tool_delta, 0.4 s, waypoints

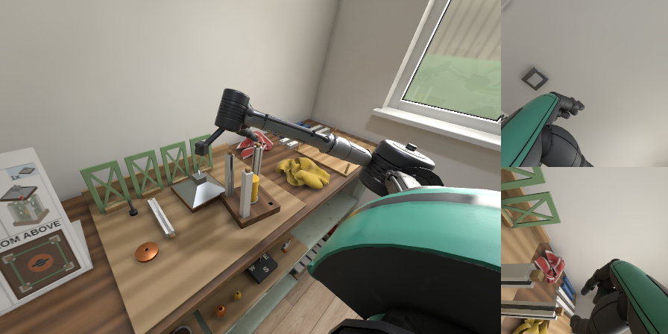R 18 245 542, 55 68 49, -51 -19 84, 19, tips 15 23 124, 15 71 125, 6 43 74, -10 40 65, -22 40 58. L -503 -2 9, 55 -2 83, 83 8 -55, 96, tips 15 12 123, 21 -106 124, 4 -106 125, -13 -107 122, -28 -104 102. Base. Head -44 30. Camera 498, 4 56 83, 100 -7 0

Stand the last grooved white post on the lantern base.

R518501445470502543499t500500500i500500500m500500500r500500501l501500501 L500501500 B500500500 E501500
